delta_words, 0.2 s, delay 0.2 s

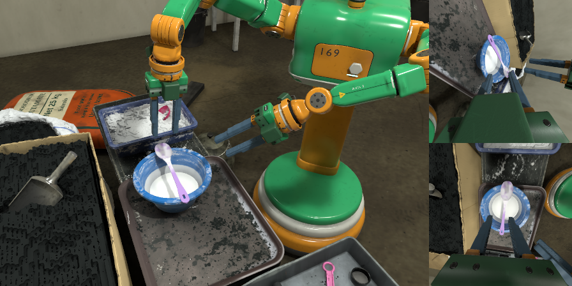R -113 481 640, -11 99 -3, 92 11 39, 36. L 26 511 617, -82 57 7, -57 -82 5, 36. Camera 1118, 0 63 77, 100 0 0

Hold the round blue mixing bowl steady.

R down 42 tipaway 0 L down 42
